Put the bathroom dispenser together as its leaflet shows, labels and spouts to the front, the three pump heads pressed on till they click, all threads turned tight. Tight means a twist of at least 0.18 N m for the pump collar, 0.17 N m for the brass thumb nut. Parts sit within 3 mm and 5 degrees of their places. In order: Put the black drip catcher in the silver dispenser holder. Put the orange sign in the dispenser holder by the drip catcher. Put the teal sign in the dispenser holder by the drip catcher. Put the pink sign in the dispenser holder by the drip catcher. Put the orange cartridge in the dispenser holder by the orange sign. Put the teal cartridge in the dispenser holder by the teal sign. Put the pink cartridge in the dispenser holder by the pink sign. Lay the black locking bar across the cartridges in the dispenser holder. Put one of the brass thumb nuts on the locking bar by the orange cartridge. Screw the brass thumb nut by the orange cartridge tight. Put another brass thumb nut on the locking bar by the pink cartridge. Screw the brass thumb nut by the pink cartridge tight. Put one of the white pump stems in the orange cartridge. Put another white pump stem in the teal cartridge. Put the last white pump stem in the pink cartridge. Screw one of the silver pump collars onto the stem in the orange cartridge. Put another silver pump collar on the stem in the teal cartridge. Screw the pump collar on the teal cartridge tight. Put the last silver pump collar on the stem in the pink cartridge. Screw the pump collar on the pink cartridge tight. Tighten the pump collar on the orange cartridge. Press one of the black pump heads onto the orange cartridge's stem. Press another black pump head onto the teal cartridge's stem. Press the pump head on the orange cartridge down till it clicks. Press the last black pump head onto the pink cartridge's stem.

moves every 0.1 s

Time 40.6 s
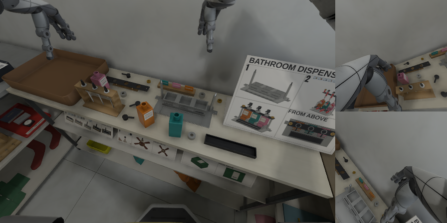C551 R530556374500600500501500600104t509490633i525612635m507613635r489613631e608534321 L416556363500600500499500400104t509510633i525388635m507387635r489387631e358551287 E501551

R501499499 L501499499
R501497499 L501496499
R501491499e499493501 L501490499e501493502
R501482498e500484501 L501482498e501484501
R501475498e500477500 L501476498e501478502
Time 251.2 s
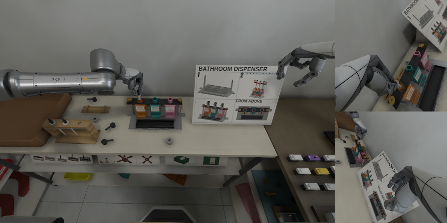C551 R605580353500600500444500583036t514524634i526577636m507577635r489543571e649515251 L464620377500600499449499414000t517461634i517439636m507451568r489454560e375557309 E501551

L499510499t501486496
L499509499t501486496
L499508499t501486495
L500506499
L499504499
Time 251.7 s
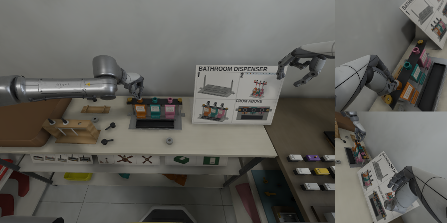C551 R605580353500600500444500583036t514524634i526577636m507577635r489543571e649515251 L464625377500600499449499414000t517461634i517439636m507451568r489454560e376560309 E501551

L499502499t501486495
Lt501486495
Lt501486495
Lt501486496
Lt501490497i502511497
Lt500496499i500504499
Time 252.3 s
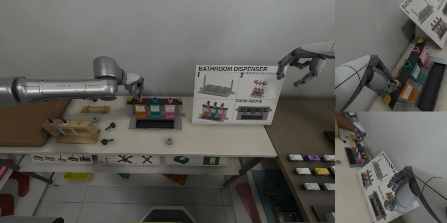C551 R605580353500600500444500583036t514524634i526577636m507577635r489543571e649515251 L464626377500600499449499414000t517461634i517439636m507451568r489454560e376561309 E501551

Lt500500499i500500499
Lt500501500i500500499
Li500499500
Lt500501500i500499500
Lt500502500i500497500
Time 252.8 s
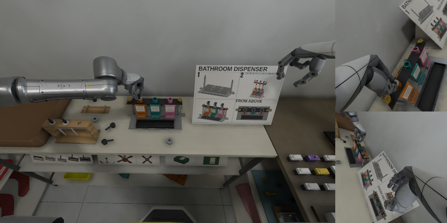C551 R605580353500600500444500583036t514524634i526577636m507577635r489543571e649515251 L464626377500600499449499414003t516463634i517437636m507451568r489454560e376561309 E501551

Lt499506500i499492500m500501503r500501503
Lt499506500m500502505r500502506
Lt499504500m500501508r500502508
Lt500501500r500502507
Lm500499504r500501505
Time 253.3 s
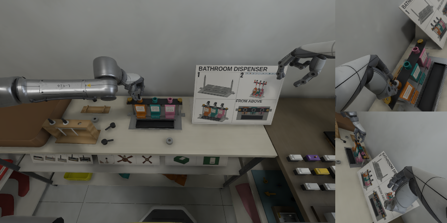C551 R605580353500600500444500583036t514524634i526577636m507577635r489543571e649515251 L464626377500600499449499414013t515470634i516429636m507453576r489456568e376561309 E501551

Lm500500502
Lm500500502
Lm500500502
Lm500500502
Lm500500502
L499497499
L498486498
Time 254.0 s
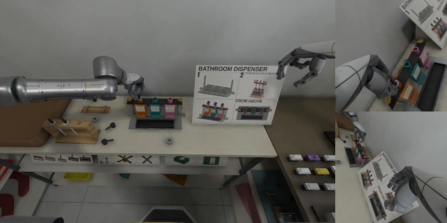C551 R605580353500600500444500583036t514524634i526577636m507577635r489543571e649515251 L464626377500600499449499414013t515469634i516429636m507453580r489457571e376560309 E501551

L494474497
L479470489500504500500
L462473481500508500500
L451481477500510500500e467467463
L447490475499510500500e470470460
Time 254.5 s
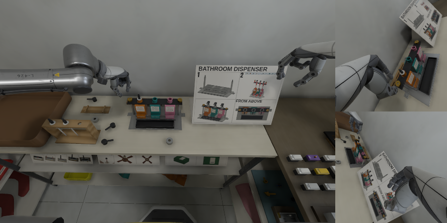C551 R605580353500600500444500583036t514524634i526577636m507577635r489543571e649515251 L447613370500600500440500420013t515469634i516429636m507453580r489457571e364547298 E501551

L446496475499511500500e473472458
L446498475499511500500e478473459
L446498475500511500500
L447498474500511500500
L446499474499510500500
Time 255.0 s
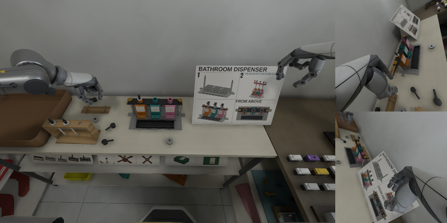C551 R605581353500600500444500583036t514524634i526577636m507577635r489543571e649515251 L419612356500600500425500434013t515469634i516429636m507453580r489457571e353534274 E501551

L446499474499510500500
L446501475499511500500
L448504475499511500500
L455508478499509500500
L464512482499507500500
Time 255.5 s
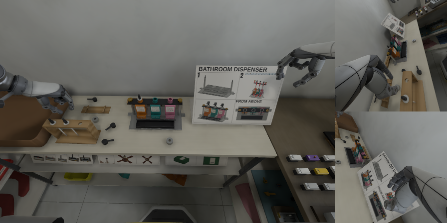C551 R605581353500600500444500583036t514524634i526577636m507577635r489543571e649515252 L393615344500600501414501448013t515469634i516429636m507453580r489457571e349527258 E501551

L475514488499505500500
L485513493499503500500
L494508496
L499502498500501501500
L500499499
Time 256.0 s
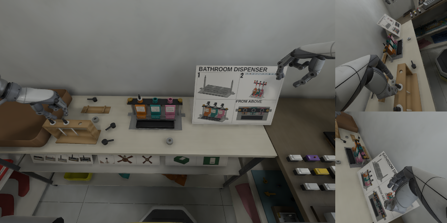C551 R605581353500600500444500583036t514524634i526577636m507577635r489543571e649515251 L388619342500600500412500452013t515469634i516429636m507453580r489457571e349528257 E501551

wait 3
L501499499
hold
L501499499
hold
hold
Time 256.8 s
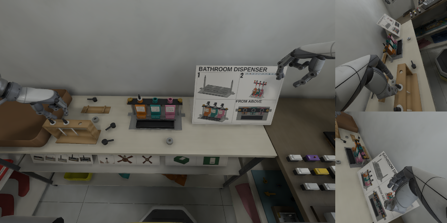C551 R605581353500600500444500583036t514524634i526577636m507577635r489543571e649515252 L388619342500600500412500452013t515469634i516429636m507453580r489457571e349528257 E501551

L500508500
L499516500
L499518499
L499515499
L500512499
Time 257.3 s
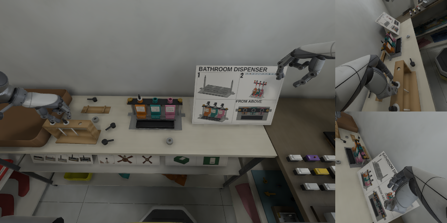C551 R605581353500600500444500583036t514524634i526577636m507577635r489543571e649515251 L388626342500600500412500452013t515469634i516429636m507453580r489457571e349531259 E501551

L500509499
hold
L500500499
hold
hold
Lt500497500i500505500
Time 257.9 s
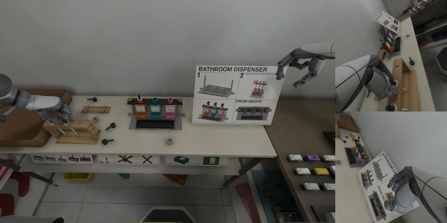C551 R605581353500600500444500583036t514524634i526577636m507577635r489543571e649515251 L387629342500600500412500452012t515469634i516429636m507453580r489457571e349532260 E501551

Lt501495500i501507500
Li501507500
Lt501496500i501507500
Lt501496500i501507500
Lt501496500i501507499
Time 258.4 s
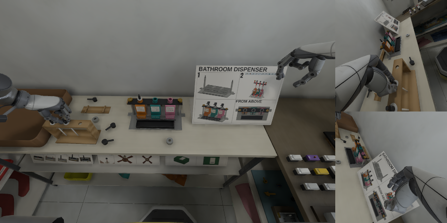C551 R605581353500600500444500583036t514524634i526577636m507577635r489543571e649515251 L387629342500600500412500452002t516463635i517438637m507453580r489457571e349532260 E501551

Lt500498499i500505498
Lt500493497i501509496m500500498r500500499
Lt501487496i502514495m500500496r500500497
Lt501485495i502515495
Lt501485496m500500497r500500497
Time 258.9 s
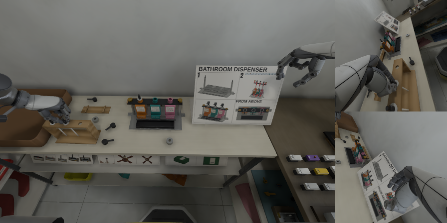C551 R605581353500600500444500583036t514524634i526577636m507577635r489543571e649515251 L387629342500600500412500452000t516463634i517440636m507453576r489457568e349532260 E501551

Lt501486495i503515494m500500497r500500497
Lt501486495m500500497r500500497
Lt501486495m500500497r500500497
Lt501486496m500500497r500499497
L500495499t501487496m500500497r500499497
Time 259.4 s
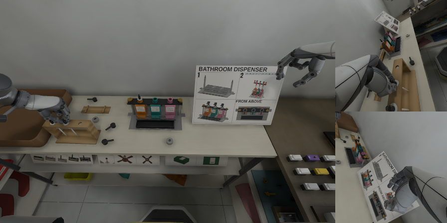C551 R605581353500600500444500583036t514524634i526577636m507577635r489543571e649515251 L387629342500600500412500452000t516462634i518440636m507453572r489456563e349532260 E501551

L500488499t501486496m500500497
L500477499t501486496m500500497r500499498
L500465498t501486496m500499498
L500457498t501486496m500499498r500498499
L501455499t501486495
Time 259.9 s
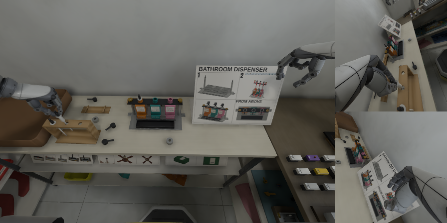C551 R605581353500600500444500583036t514524634i526577636m507577635r489543571e649515251 L387612342500600501412500452001t516463634i518440636m507452568r489454561e349526255 E501551

L501457499
L500461500
L506468502
L517477506500498499500
L531485510500497499500
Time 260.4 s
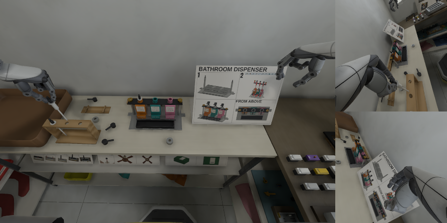C551 R605580353500600500444500583036t514524634i526577636m507577635r489543571e649515252 L392596344500600500413500450000t516463634i518440636m507452567r489454560e350521252 E501551

L544490515500497500500e503504523
L551494517500496500500
L553495518500496500500
L553498517500496500500
L553499518501495500500
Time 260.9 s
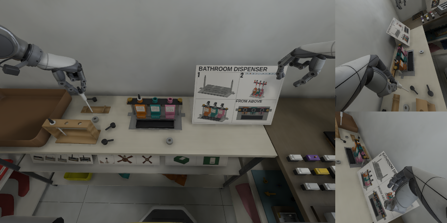C551 R605580353500600500444500583036t514524634i526577636m507577635r489543571e649515251 L416593353499600499416499445000t516463634i518440636m507452567r489454560e352525267 E501551

L553500518501495499500
L553501517501496499500
L553500517501496499500
L553500518501496500500e521512544
L552500518501496500500i501514495e525511544
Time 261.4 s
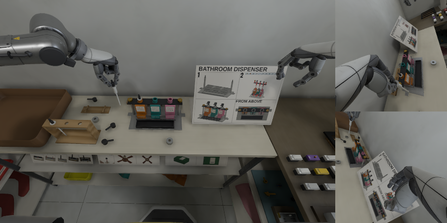C551 R605581353500600500444500583036t514524634i526577636m507577635r489543571e649515251 L448593364499600499422499438000t516463634i518440636m507452567r489454560e360532289 E501551

L552500518501495499500e530511544
L552501518501495499500
L552501517501496500500
L548503516501496500500
L542505514501496499500
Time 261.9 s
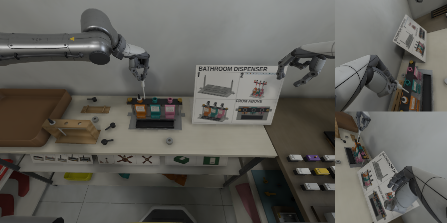C551 R605580353500600500444500583036t514524634i526577636m507577635r489543571e649515251 L473594373499600499426499432000t516462634i517440636m507452567r489454560e377537311 E501551

L532506511
L521506507501498500500
L511505504
L504502501
hold
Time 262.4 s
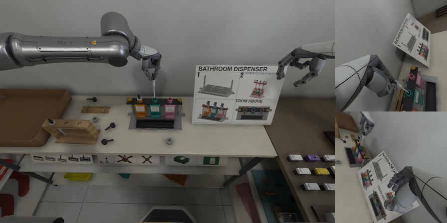C551 R605580353500600500444500583036t514524634i526577636m507577635r489543571e649515251 L484596378500600499429499430000t516462634i517440636m507452567r489454560e386541319 E501551

hold
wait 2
L498499499
L497499499
hold
hold
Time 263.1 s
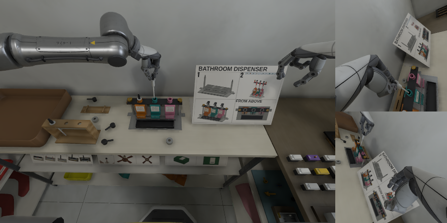C551 R605580353500600500444500583036t514524634i526577636m507577635r489543571e649515251 L483596378500600500429500430000t516462634i517440636m507452567r489454560e386541318 E501551

hold
L499500498502500499500
L499502497504500499500
L499505497503500499500
L499507497
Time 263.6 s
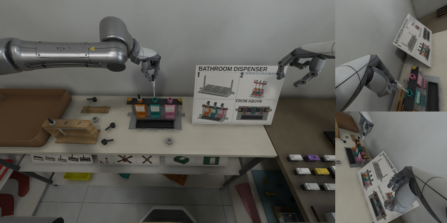C551 R605580353500600500444500583036t514524634i526577636m507577635r489543571e649515251 L483598377501600503429503430000t516462634i517440636m507452567r489454560e385543318 E501551

L499507498
L499506499
hold
hold
hold
hold
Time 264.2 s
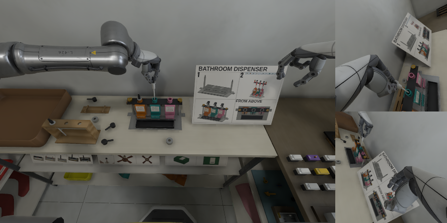C551 R605580353500600500444500583036t514524634i526577636m507577635r489543571e649515251 L483600377501600503429503430000t516462634i517440636m507452567r489454560e385545318 E501551

L499505499e501501502
L499512499
L499518499
L498522499
L499523499
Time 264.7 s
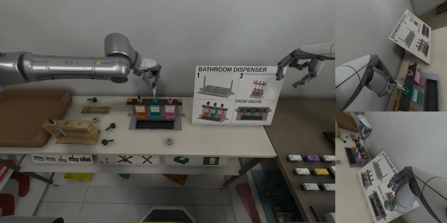C551 R605581353500600500444500583036t514524634i526577636m507577635r489543571e649515251 L483609377501600503429503430000t516462634i517440636m507452567r489454560e385550318 E501551

L499523498
L499521498
L499520499
L499517499
L499514498
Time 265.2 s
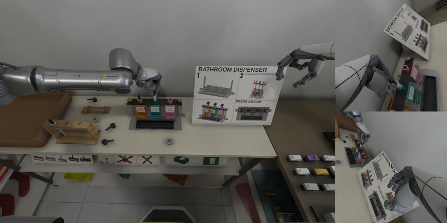C551 R605581353500600500444500583036t514524634i526577636m507577635r489543571e649515251 L483620377501600503429503430000t516462634i517440636m507452567r489454560e386558318 E501551

L499511499t501487496
L499511499t501487496
L499509499t501487496
L499507499t501487496
L499506499t501487496e501501501
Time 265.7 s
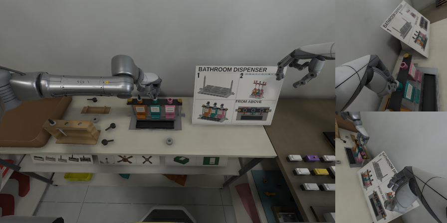C551 R605581353500600500444500583036t514524634i526577636m507577635r489543571e649515251 L483625377501600503429503430000t516462634i517440636m507452567r489454560e386562317 E501551

L499505498t501487496
Lt501487496
Lt501486496
L499499499t501486496
Lt501486496
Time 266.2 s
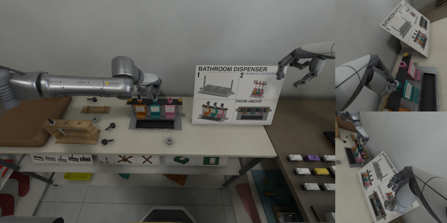C551 R605580353500600500444500583036t514524634i526577636m507577635r489543571e649515251 L483626377501600503429503430000t516462634i517440636m507452567r489454560e386562317 E501551

Lt501490497i502511496
Lt500497499i500504499
Lt500501500i500499500
hold
Lt500501500
Li500499500
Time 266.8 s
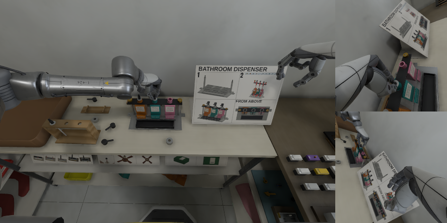C551 R605581353500600500444500583036t514524634i526577636m507577635r489543571e649515251 L483626377501600503429503430003t516464634i517438636m507452567r489454560e386562317 E501551

Lt500503500i500497500
Lt499507500i499491499m500501503r500501503
Lm500501504r500502506
Lt499504500m500501508r500503507
Lt500499500m500499505r500501506
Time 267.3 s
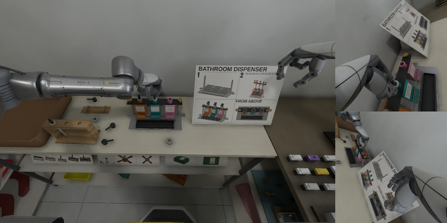C551 R605581353500600500444500583036t514524634i526577636m507577635r489543571e649515251 L483626377501600503429503430014t515471634i516429635m507453572r489456566e386562317 E501551

Lm500500503r500501504
Li500501500m499500502r500500503
Lm499500502
Lm500500502
Lm500500502
Lm500500502
L499497499m500500502
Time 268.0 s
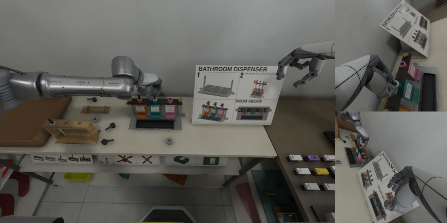C551 R605581353500600500444500583036t514524634i526577636m507577635r489543571e649515251 L483626377501600503429503430012t515469634i516429635m507453578r489456571e386562317 E501551

L498487499m500500502
L494476497500497500500m500500502
L478472492500489500500
L461474487500480500500
L450482484499474500500
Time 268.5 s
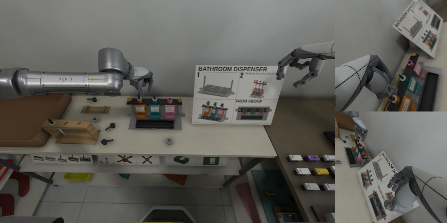C551 R605581353500600500444500583036t514524634i526577636m507577635r489543571e648515251 L474616374501600504440503420012t515469634i516429635m507453580r489456571e379556312 E501551

L448489483499472500500
L447495483499472500500e473495473
L446498483499471501500e476493474
L447499483499471501500e478494474
L447499482499471501500e481495475
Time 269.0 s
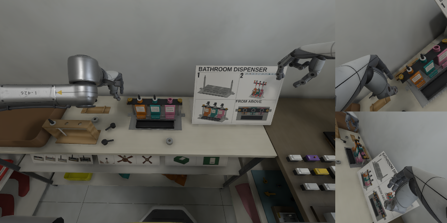C551 R605581353500600500444500583036t514524634i526577636m507577635r489543571e649515251 L444613365500600503494502400012t515469634i516429635m507453580r489456571e364554297 E501551

L446500482499471501500e482493475
L446500483499471500500e483489475
L446500483499472500500
L446499482499472501500
L446498483499471501500
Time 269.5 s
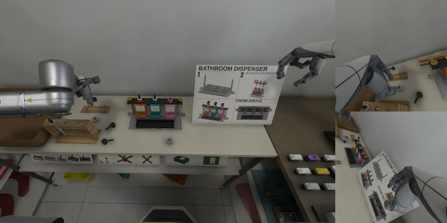C551 R605580353500600500444500583036t514524634i526577636m507577635r489543571e649515251 L416611356500600501545502411012t515469634i516429635m507453580r489456571e355548282 E501551

L447500482499471500500
L446500483499471500500
L446501483499471501500
L446503482499471501500e494487482
L448505483499472500500e496487485
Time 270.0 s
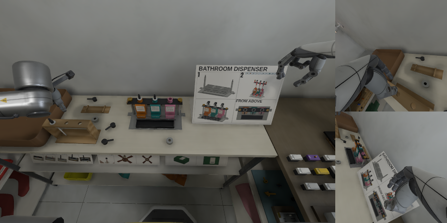C551 R605580353500600500444500583036t514524634i526577636m507577635r489543571e649515251 L387613347500600500584500446012t515469634i516429635m507453580r489456571e350541270 E501551

L454509485500475500500
L462513487500480501500
L474513491499486501500
L485510494499491500500
L494506497
